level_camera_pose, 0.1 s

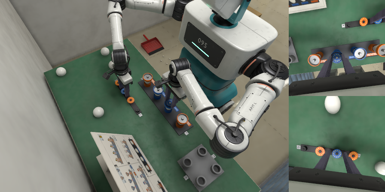R -102 821 555, 0 100 0, -54 0 84, 54. L 137 754 442, 0 100 0, -54 0 84, 39. Base. Camera 848, 1 85 53, 100 -1 0
R474705389500600500446500584054 L534689361500600500446500584039 B500500500

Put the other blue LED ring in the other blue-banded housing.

R474705389500600500446500584014 L534689360500600500446500584049
